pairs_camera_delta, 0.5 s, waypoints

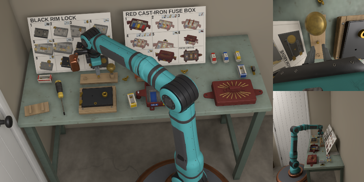R -199 -106 1939, 4 62 78, 22 76 -61, 24. Camera 1521, -4 -62 -78

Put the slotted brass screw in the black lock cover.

position x=+1 y=+24 z=+34
